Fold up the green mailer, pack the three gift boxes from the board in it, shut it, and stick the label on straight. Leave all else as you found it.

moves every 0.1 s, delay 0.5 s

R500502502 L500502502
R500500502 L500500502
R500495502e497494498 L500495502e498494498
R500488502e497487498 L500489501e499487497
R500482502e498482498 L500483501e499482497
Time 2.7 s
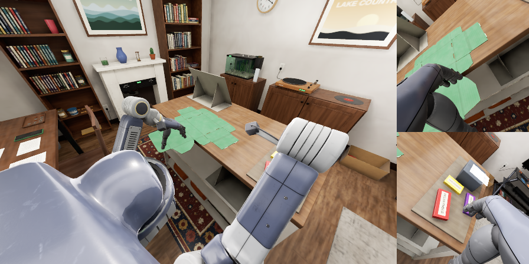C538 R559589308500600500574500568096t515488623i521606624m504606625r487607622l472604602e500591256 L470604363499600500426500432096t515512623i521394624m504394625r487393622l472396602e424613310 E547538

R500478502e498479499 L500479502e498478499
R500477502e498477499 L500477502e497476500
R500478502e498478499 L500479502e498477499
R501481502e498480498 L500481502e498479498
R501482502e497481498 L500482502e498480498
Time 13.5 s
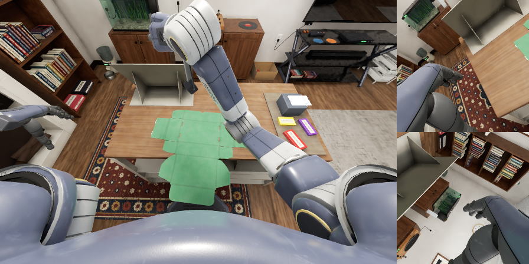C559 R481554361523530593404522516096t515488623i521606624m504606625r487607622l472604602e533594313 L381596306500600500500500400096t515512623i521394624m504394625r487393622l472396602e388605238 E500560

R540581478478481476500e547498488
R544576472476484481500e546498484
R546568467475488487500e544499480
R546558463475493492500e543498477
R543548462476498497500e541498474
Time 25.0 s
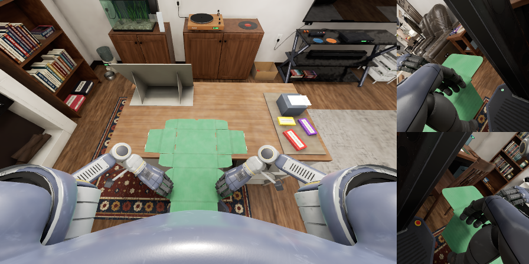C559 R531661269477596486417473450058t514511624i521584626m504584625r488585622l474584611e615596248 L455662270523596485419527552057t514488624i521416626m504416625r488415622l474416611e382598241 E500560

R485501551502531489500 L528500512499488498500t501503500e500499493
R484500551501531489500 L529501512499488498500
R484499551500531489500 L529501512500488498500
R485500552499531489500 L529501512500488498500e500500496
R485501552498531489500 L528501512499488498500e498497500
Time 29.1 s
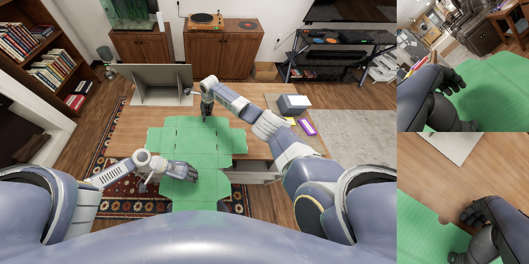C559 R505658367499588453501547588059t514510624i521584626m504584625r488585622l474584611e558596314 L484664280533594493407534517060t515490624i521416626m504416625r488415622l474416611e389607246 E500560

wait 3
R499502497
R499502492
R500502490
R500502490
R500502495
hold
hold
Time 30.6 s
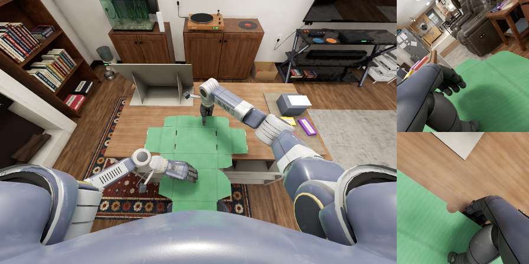C559 R505658361499588453502547588059t514510624i521584626m504584625r488585622l474584611e562599311 L484664280533594493407534517060t515490624i521416626m504416625r488415622l474416611e389607246 E500560

L500482510501501502500
L499491527502502506500
L499500544502503510500
L499504552502503511500
L499505553502502512500
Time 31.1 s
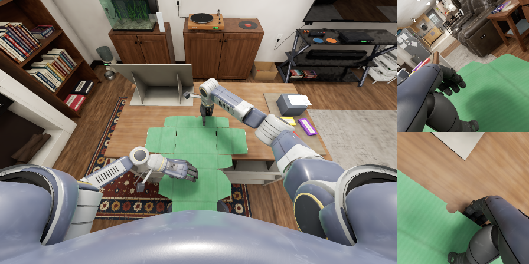C559 R505658361499588453502547588059t514510624i521584626m504584625r488585622l474584611e562599311 L484658280533594494407534517060t515490624i521416626m504416625r488415622l474416611e387606247 E500560

L499505552503502512500
L499504551503503511500e509486543
L499504549503503511500e509483540
L500506543503502510500e510485532
L500511526e505493514
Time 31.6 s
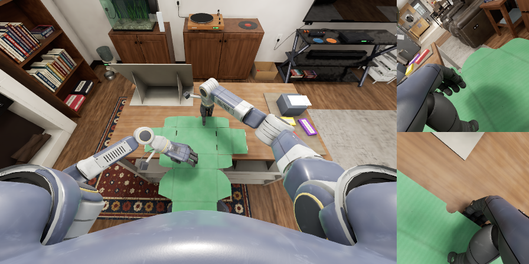C559 R505658361499588453502547588059t514510624i521584626m504584625r488585622l474584611e562599311 L483654299519598495404520522060t515490624i521416626m504416625r488415622l474416611e390606263 E500560

L500515510501501502500
L500516502
L500516501
Rl499503499 L500517501
L500518502500500500500
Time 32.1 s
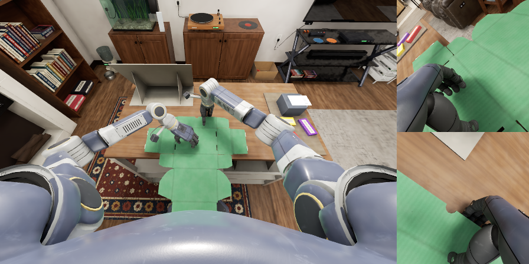C559 R505658361499588453502547588059t514510624i521584626m504584625r488585622l474584611e562599311 L481657324499600499404499526060t515490624i521416626m504416625r488415622l474416611e398600289 E500560

L499516502
Lm500498501
Ri500498500 Lm500497501
Ri500497500 Lt500499501i500498500
R500500502r500498499 Lm500496501
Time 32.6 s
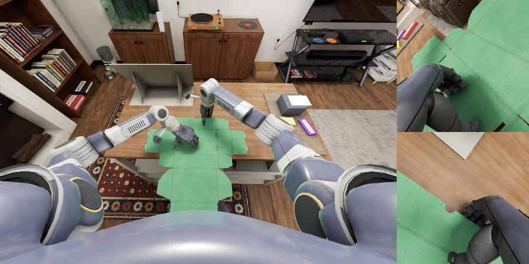C559 R505658361499588453502547588060t514510624i521585626m504584625r488586622l473584611e562600311 L482663325500600500404500527059t515491624i521416625m504417625r488415622l474416611e400602290 E500560

R502495496501500500500r500497499 Lt500498501
R504490489503500500500l499503499e525506490
R503488484505500500500i500496499 Li499498501m499496502l499497499
R500488481507500499500l499504498
R499491479507500499500i500495500r500496500l499504498 Li498498501m499496502
R499494477506500500500i500495500l499504498
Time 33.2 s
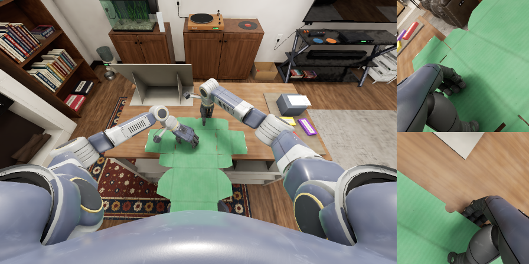C559 R505658361499588453501547588060t514510624i521586626m504584625r488586622l473584611e562600311 L482663325500600500404500527059t515491624i521417625m504417625r488415622l473416611e401602291 E500560

R499498475505500500500l498504497
R499503475505500500500i500495500r500496501l498504497e515512483 Lt501500500m498496501
R499506476504500500500l498504498 Li498498500
R499509476502500500500i499495501m500498500l500500501
R499511477501500500500
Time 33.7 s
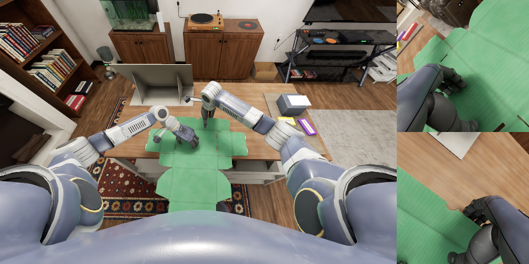C559 R506651353499593464502536593061t514510624i521586625m504586625r487586621l473585610e571603307 L482663325500600500404500528059t514490625i522416626m505416625r488415622l473416611e401602291 E500560

R499512480501500500500m500498500l501497501 Lt502500500
R500510487r500501500 Lt502501500i498498499
Rr500503500l500499500
hold
Rm500497499 Li499499500m499497502
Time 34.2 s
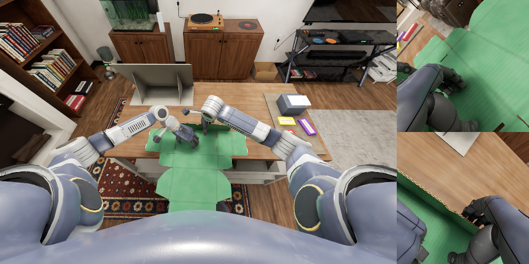C559 R506650341499597475502525597060t514510624i521584625m504585625r487583622l471590608e577608299 L482663325500600500404500528060t514490624i522416626m504415625r488415622l473416611e401602291 E500560

R500503503
R502497515498501499500i500497500
R503492529497502499500e498489513
R503494536m500500501e498487515 Li500500501
R502496536500501500500e498489511 L498513503
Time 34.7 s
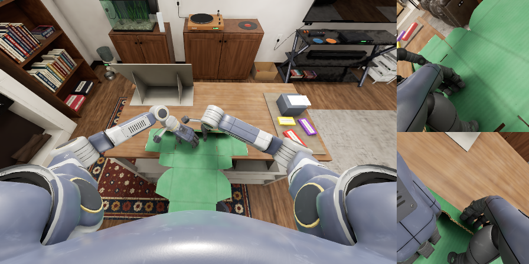C559 R506652335498597477502523597060t514510624i521584626m504585625r487584622l472587609e578611295 L482663325500600500404500528061t515491624i520415625m504415625r488415622l473416611e401602291 E500560

R501487526503499500500m500501500e503491507 L498503502500500502500i501500500
R501476512506495500500i500502500m500501500e509492502 L498491501t502500501i501500500
R500483495507486501500e518499491 L499479500t500499500
R499495482508478502500i500503500e525506480 L498472501500498501500t499500500m500502499
R499502476507474503500e528509474 L491476509500488503500i500501500m501503499
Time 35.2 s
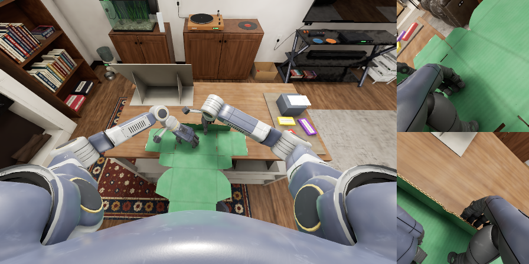C559 R507649345499597474504526597058t514510624i521582626m504583625r487585622l472587609e576607301 L482663325500600500404500528061t515491624i520415625m504416625r488415622l473416611e401603291 E500560

R499503476507473503500e528507473 L484481517499478505500t499500500
R499504477507473502500e527504473 L481484522499473505500
R499505478507474502500e526502473 L481485524499473505500
R499515479504476502500e523502473 L481485523499473505500
R500527479502478501500e519502475 L481485523500472505500
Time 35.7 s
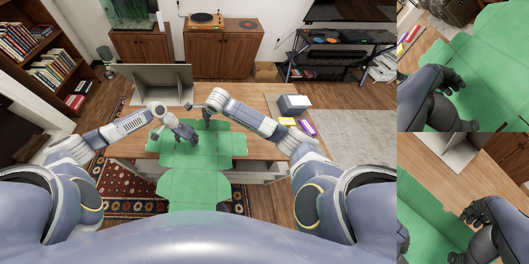C559 R507641347501599485484515598059t514510624i521583626m504584625r487585622l472587609e581604300 L481654324499600500404499527062t516491625i521415625m503413627r488415622l473416611e398599291 E500560

R500534480501480501500e517500477 L483489527499472505500
R500535482500483500500 L485495531497473505500
R501525490499489500500 L488502536495474506500
R501513497499495500500 L491506539494474506500
L491507541495473506500e509489517
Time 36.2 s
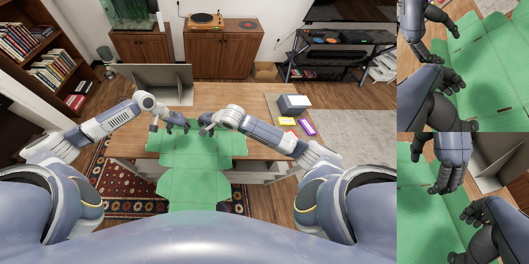C559 R507644334501600498439502579059t514510624i521584626m504584625r487585622l472587609e594606288 L471643334490599496403490479060t515491625i521416625m504415626r488415622l473416611e391592289 E500560

L491507541495473505500e510488517
L491507540495473505500e512489517
L491507537495475505500
L494505524497485504500
L498503510
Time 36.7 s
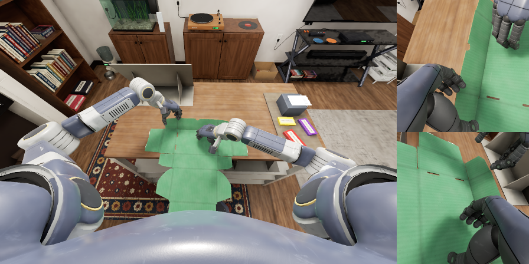C559 R507657326501600499421501561059t514510624i521584626m504584625r487585622l472587609e599605283 L463641351485597483427477435060t515491625i521416625m504415626r488415622l473416611e394587296 E500560

L500502503
hold
R500503502
R500508502
R500513502
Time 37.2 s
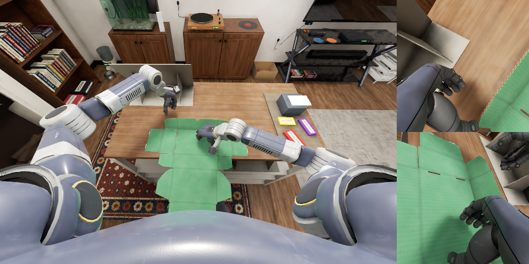C559 R507657325501600499421501561059t514510624i521584626m504584625r487585622l472587609e598605282 L458643368487594468464465413060t515491625i521416625m504415626r488415622l473416611e404583307 E500560

R500514501
R500514501
R501515502
R501514502
R501512501
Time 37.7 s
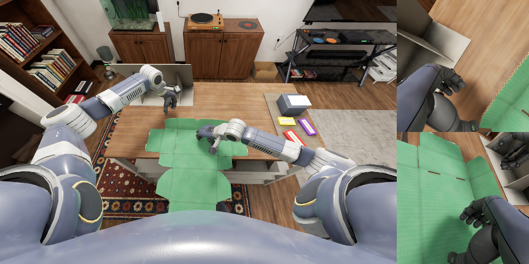C559 R507658326501600499421501561059t514510624i521584626m504584625r487585622l472587609e598605282 L458643368487594468464466413060t515491625i521416625m504415626r488415622l473416611e405583307 E500560

hold
Rt501499501
Ri501502500m500502501
L500504505
Ri501503500m500503501 L499516511499500500500
